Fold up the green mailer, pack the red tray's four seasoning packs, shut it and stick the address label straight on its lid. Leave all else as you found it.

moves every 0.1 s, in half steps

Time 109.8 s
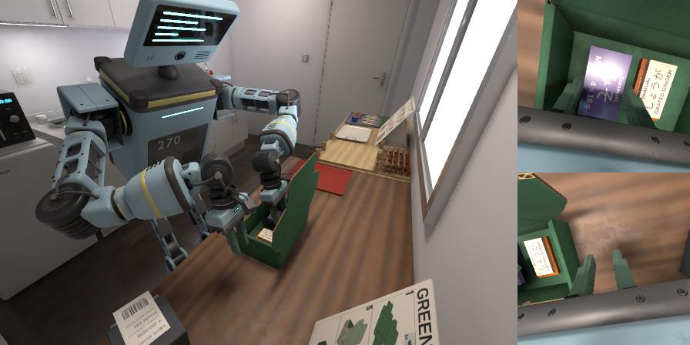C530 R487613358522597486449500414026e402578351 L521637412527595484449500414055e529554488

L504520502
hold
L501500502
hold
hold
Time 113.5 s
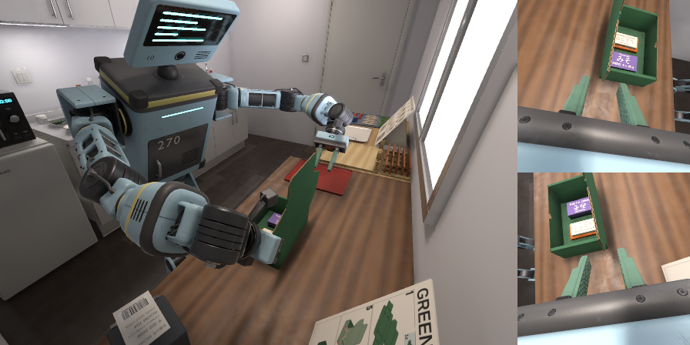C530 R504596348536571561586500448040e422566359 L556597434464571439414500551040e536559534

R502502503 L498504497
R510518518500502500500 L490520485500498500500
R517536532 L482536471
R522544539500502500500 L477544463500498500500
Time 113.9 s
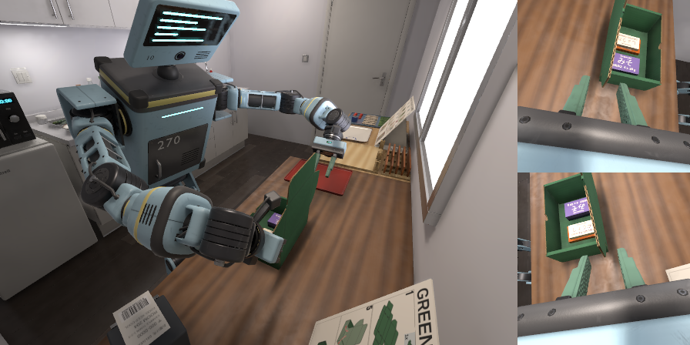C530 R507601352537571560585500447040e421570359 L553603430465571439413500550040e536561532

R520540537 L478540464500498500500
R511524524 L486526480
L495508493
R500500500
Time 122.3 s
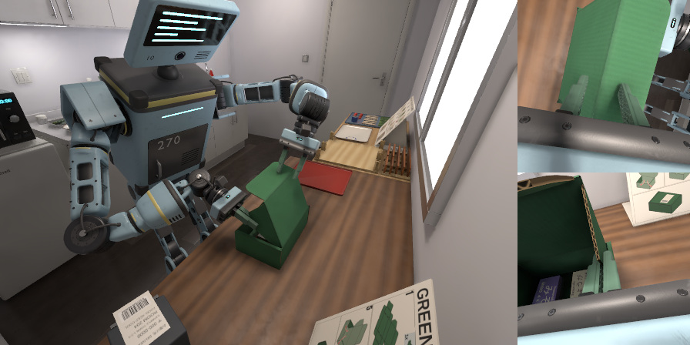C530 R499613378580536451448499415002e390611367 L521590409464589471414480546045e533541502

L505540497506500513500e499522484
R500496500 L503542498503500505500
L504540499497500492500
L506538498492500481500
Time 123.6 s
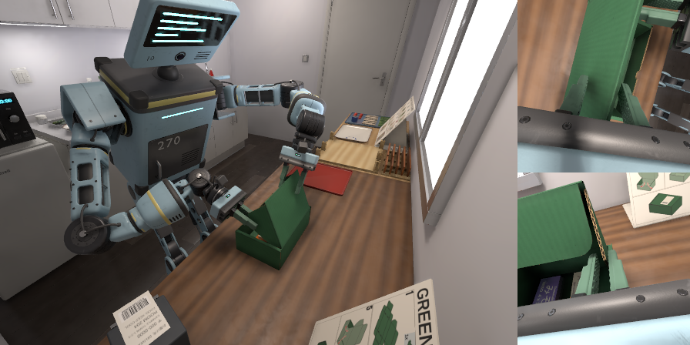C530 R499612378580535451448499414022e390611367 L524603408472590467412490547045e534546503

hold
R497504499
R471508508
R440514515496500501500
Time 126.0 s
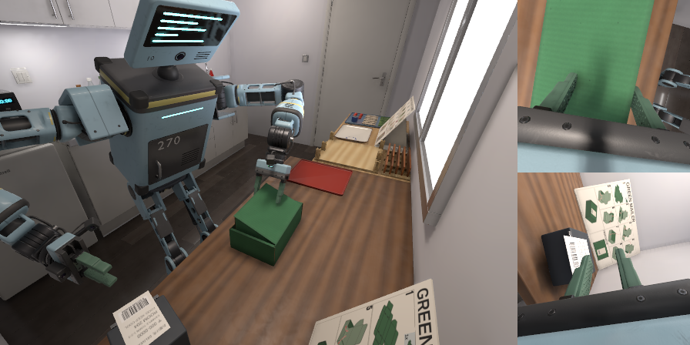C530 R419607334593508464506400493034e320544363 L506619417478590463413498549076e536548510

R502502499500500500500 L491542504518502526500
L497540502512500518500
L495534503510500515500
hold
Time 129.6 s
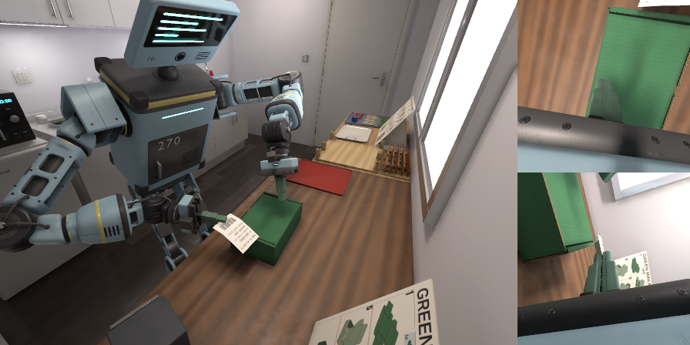C530 R478612385598509484508400494000e355595355 L519609403510589456415531543000e532538499

R588500604500488500500e617562522
R590500606499488503500e620548527
R586502601501488502500e616542535
R559522571500492500500e573534535
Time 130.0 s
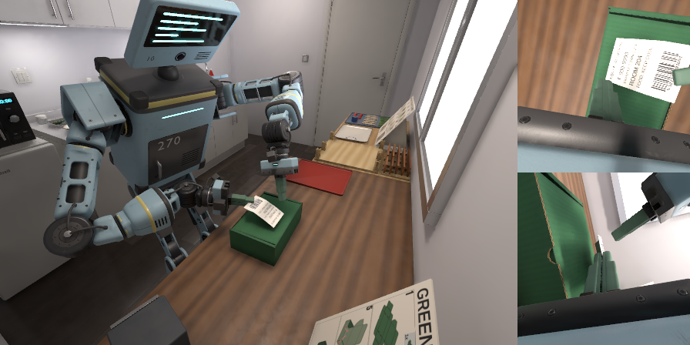C530 R497613408599509493509401495000e381607362 L519610404510589456415531543000e532538499

R525542534e526528528
R507540510
R499534503
R499518498
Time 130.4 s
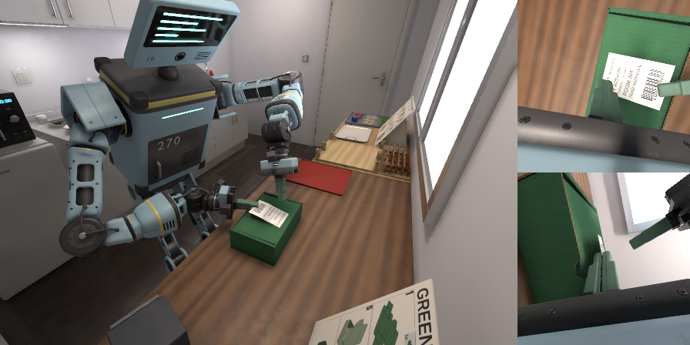C530 R499621410599510493509401495000e384612367 L518609403510589456415531543000e532538499

hold
hold
hold
L499528491500502500500
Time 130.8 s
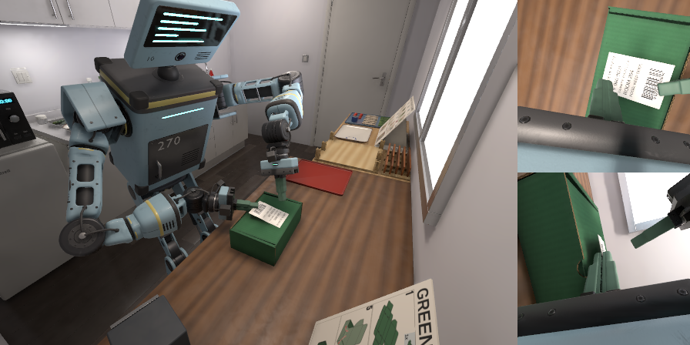C530 R499621410599510493509401495000e384612367 L519610403510589456415531543000e532538499

L499554484e496528473
L498562482500502500500e495530472
L497552485e496526481
L500544493
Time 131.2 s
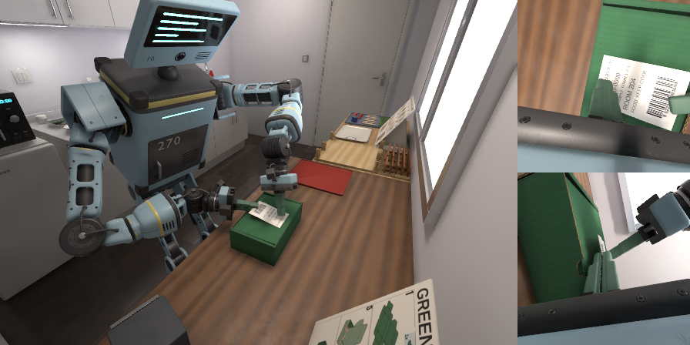C530 R499621410599510493509401495000e384612367 L518623400509589456416531545000e531544494

L501530497
L500518500
R500500500500498500513
R500494500
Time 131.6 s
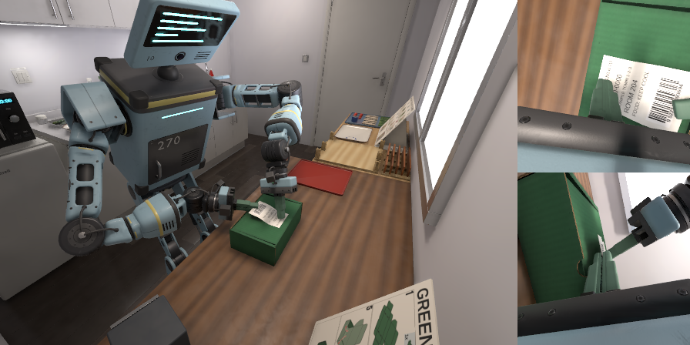C530 R499621410599510494509401495007e384612367 L518624400510589456416531544000e531546493

R500490500
R502494499
R500498500
R489498505
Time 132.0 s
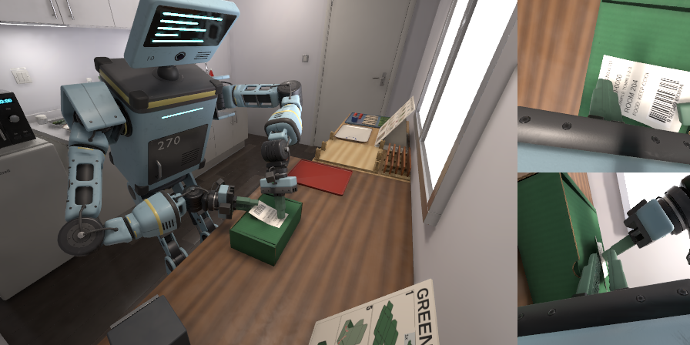C530 R499620410599510494509401495013e384611366 L518624400510589456416531544000e531546493

R476496511
R462496519
R454490524502500499517 L500508500
R463468520502492499500e482484481 L498492501
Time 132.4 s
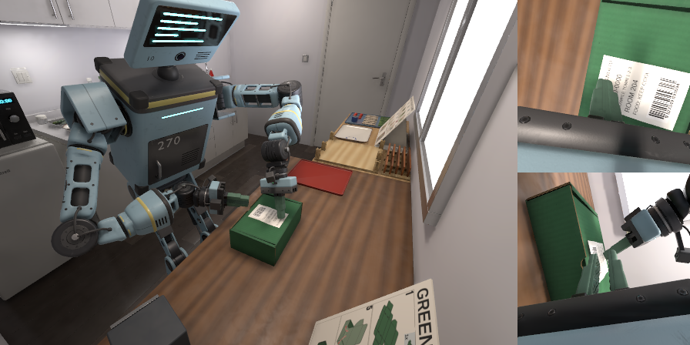C530 R490618415599510495509401495021e379613367 L518624400510589456416531544000e531546493

R477444513500482500500 L497474502502502503500
R484432509498476501500 L482464510509502516500
R484434509500478500500 L461472522516500528530
R490460507500486500500 L445498530519500535500
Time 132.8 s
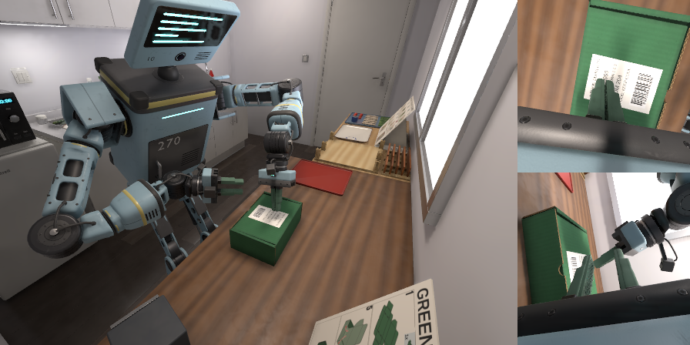C530 R486604417599510510510401496030e378603358 L512618403496593463413515547009e531544495

R497488502 L443520530518500534500e502520499
L460528520512500521500
L481526511
L492528506
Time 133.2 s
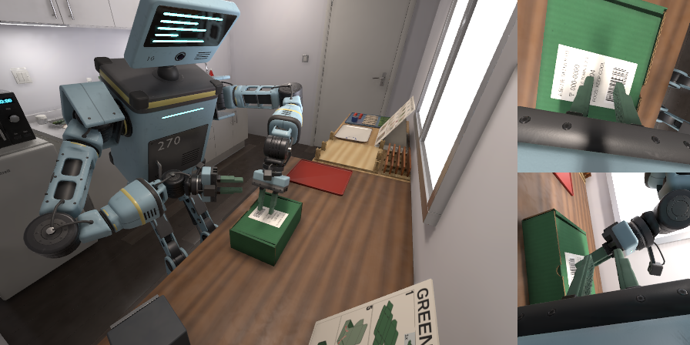C530 R486604417599510511511401497030e377601357 L505624407484594470412500547030e532548494

L498524501
L500514500
hold
L500514500501500502500
hold
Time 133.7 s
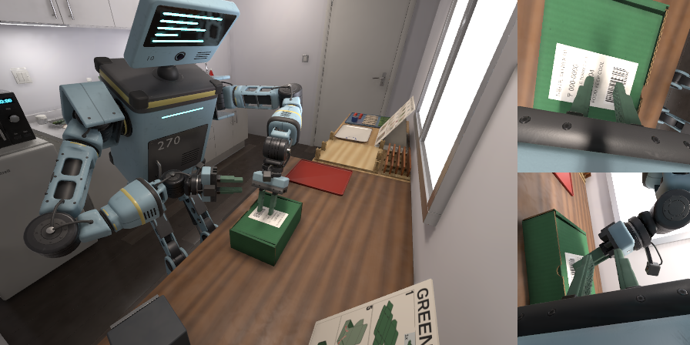C530 R486604417599510511510401497030e377601357 L505625407485594469412501547030e532549495

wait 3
R503500498
hold
R503500498
hold
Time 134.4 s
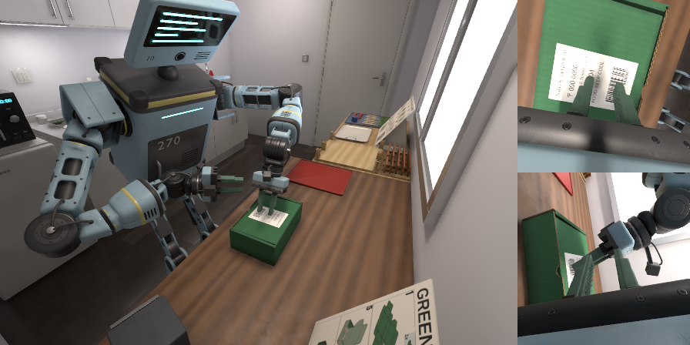C530 R486604417599510511510401497030e378601357 L505625407485594469412501547030e532549495

hold
L500490500
L502464503501500502510
L508438519e507464532
L512430545499500498500e511452555
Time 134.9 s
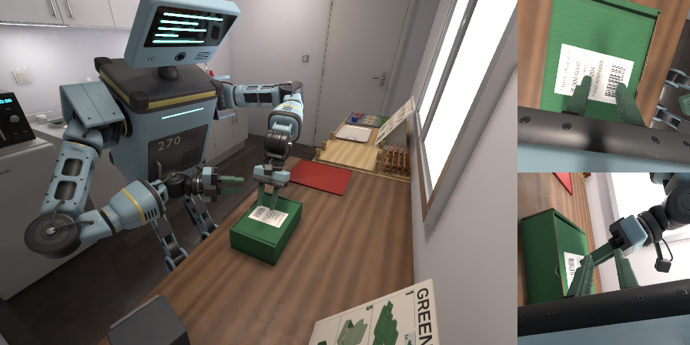C530 R486604417599510511510401497030e378601357 L506618409484594470412500547040e533545498

L511440573493500493500
L511458594489500491500
L510468603486502490500
L508472604485502489500
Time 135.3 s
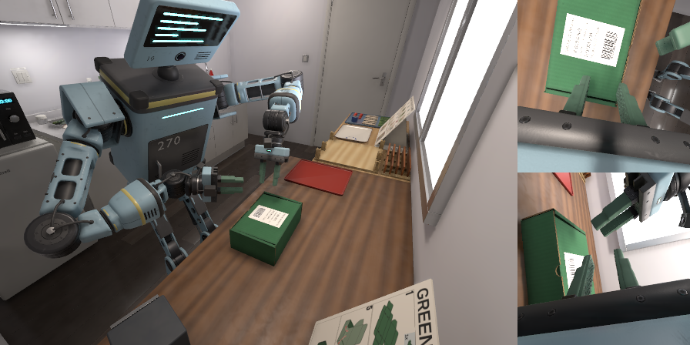C530 R486604417599510511510401497030e378601357 L508607428490592462412510547040e536539520

L506474605485502489500e491496632
L506476598488500489500
L504484558494500495500
L501498519
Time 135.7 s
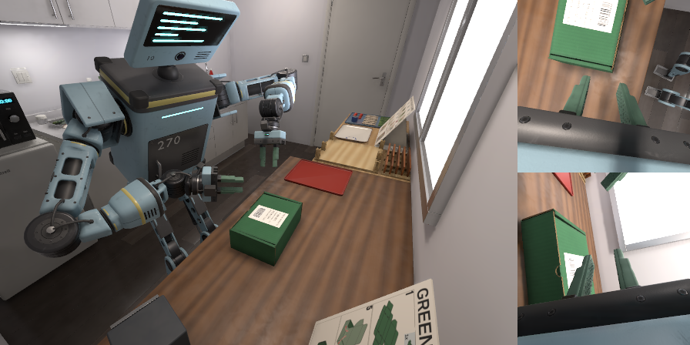C530 R486604417599510511510401497030e377601357 L509601447497588454414521546040e533539545

hold
hold
L500500500
hold
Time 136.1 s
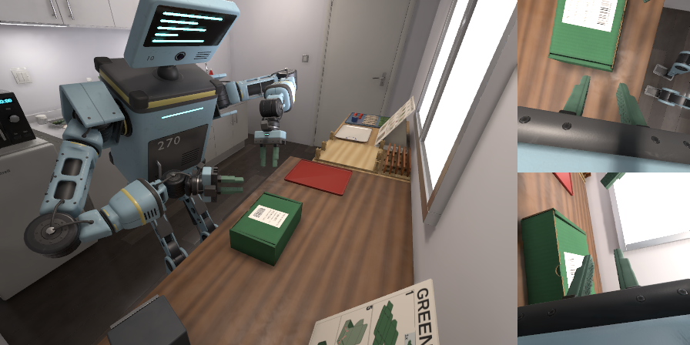C530 R486604417599510511510401497030e378601357 L509602447496589454414520546040e533539545

hold
L501500502
L501500502
hold
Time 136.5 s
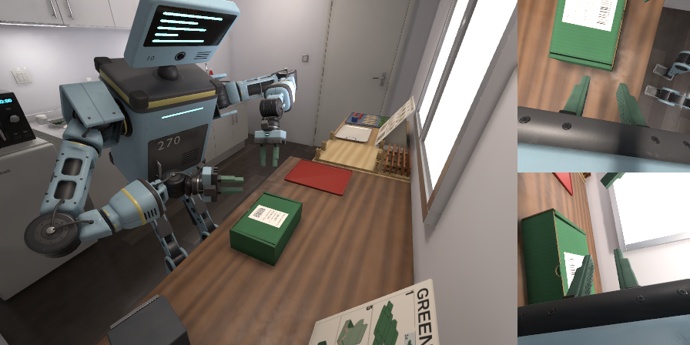C530 R486604417599510511510401497030e378601357 L509602447496589454414520546040e533539545

hold
hold
hold
hold
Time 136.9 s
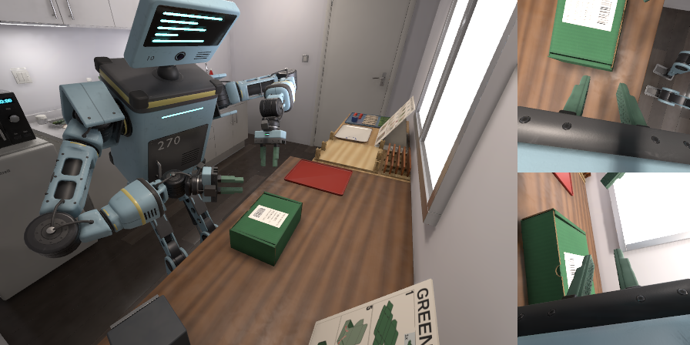C530 R486604417599510511510401497030e378601357 L509602447496589454414520546040e533539545

hold
hold
hold
hold
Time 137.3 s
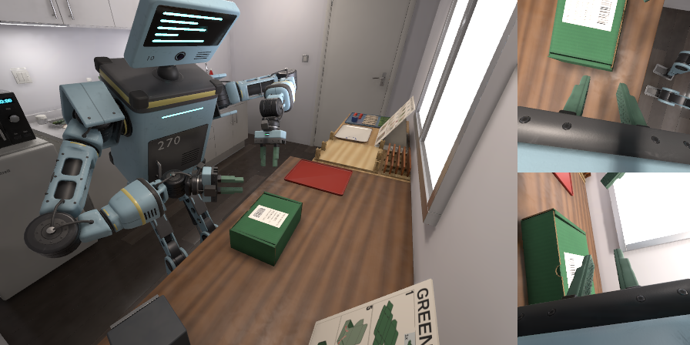C530 R486604417599510511510401497030e378601357 L509602447496589454414520546040e533539545

done
